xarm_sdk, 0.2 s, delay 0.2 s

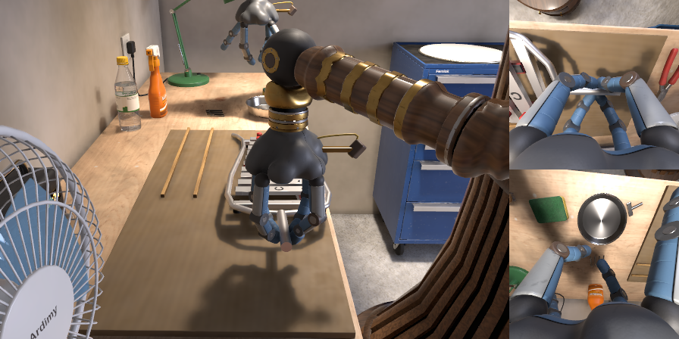R 548 -515 180, 0 0 -100, 65 76 0, 23, tips 0 -21 179, 143 0 160, 0 21 179, -145 0 158. L 492 301 74, 0 9 -100, -74 67 6, 15, tips 0 19 176, 11 9 173, -8 -16 175, -18 -5 176. Base. Camera 534 932 499, 1 -90 -44, -100 -1 0
right.set_servo_cartesian([547.6, -515.2, 179.5, -179.9, -0.2, 139.6])
right.set_gripper_position(99)
right.move_thumb(0.0, -21.3, 179.1)
right.move_index(143.5, 0.0, 159.9)
right.move_middle(-0.1, 21.1, 179.2)
right.move_ring(-145.5, 0.0, 157.8)
left.set_servo_cartesian([491.7, 301.5, 74.4, 176.6, 3.5, -132.5])
left.set_gripper_position(65)
left.move_thumb(0.0, 19.1, 176.4)
left.move_index(11.3, 8.8, 172.8)
left.move_middle(-8.1, -15.5, 174.9)
left.move_ring(-18.1, -5.3, 176.1)
base.move(0.0, 0.0, 0.0)

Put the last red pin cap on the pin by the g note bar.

right.set_servo_cartesian([547.4, -515.5, 179.0, -180.0, -0.2, 139.6])
right.set_gripper_position(101)
right.move_thumb(0.0, -21.4, 179.1)
right.move_index(147.3, 0.0, 156.0)
right.move_middle(-0.1, 21.0, 179.2)
right.move_ring(-145.1, 0.0, 158.0)
left.set_servo_cartesian([451.5, 288.5, 77.3, 176.7, 3.5, -128.3])
left.set_gripper_position(0)
left.move_thumb(0.0, -5.5, 159.6)
left.move_index(-16.9, -0.1, 150.2)
left.move_middle(0.3, 16.6, 149.8)
left.move_ring(17.0, 0.2, 149.2)
base.move(0.0, 0.2, 0.0)
